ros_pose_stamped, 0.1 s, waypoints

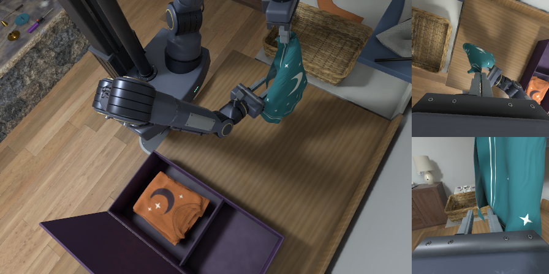R 456 129 184, 21 97 -14, 98 -21 0, 30. L 485 121 429, 16 4 -99, 23 -97 0, 2. Base. Camera 645 -331 944, -31 24 -92, 81 57 -13
right_pose: {position: {x: 0.4560, y: 0.1293, z: 0.1843}, orientation: {x: -0.585, y: -0.475, z: -0.512, w: 0.413}}
right_gripper: {position: 0.0295}
left_pose: {position: {x: 0.4852, y: 0.1213, z: 0.4289}, orientation: {x: -0.990, y: -0.113, z: -0.083, w: 0.011}}
left_gripper: {position: 0.0021}
base: {forward: 0.0000, left: 0.0000, turn_left: 0.000}

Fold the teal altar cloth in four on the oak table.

right_pose: {position: {x: 0.4560, y: 0.1283, z: 0.1846}, orientation: {x: -0.587, y: -0.474, z: -0.512, w: 0.412}}
right_gripper: {position: 0.0000}
left_pose: {position: {x: 0.4852, y: 0.1209, z: 0.4284}, orientation: {x: -0.990, y: -0.113, z: -0.083, w: 0.011}}
left_gripper: {position: 0.0026}
base: {forward: 0.0003, left: 0.0000, turn_left: 0.000}
